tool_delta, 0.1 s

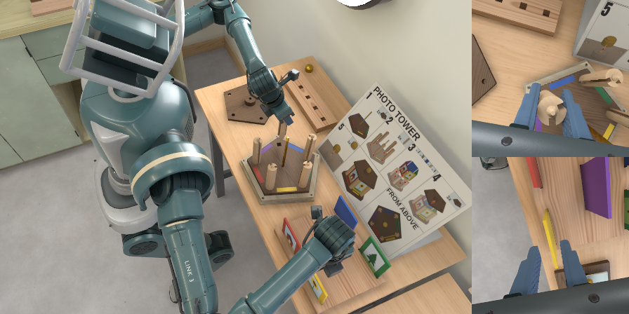R 190 882 277, 3 100 3, 92 -4 39, 26. L 148 885 738, 40 90 18, 42 0 -91, 26. Base. Camera 1052, -1 83 56, 100 1 0

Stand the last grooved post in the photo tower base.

R500500500 L495501504501500499475 B500500500
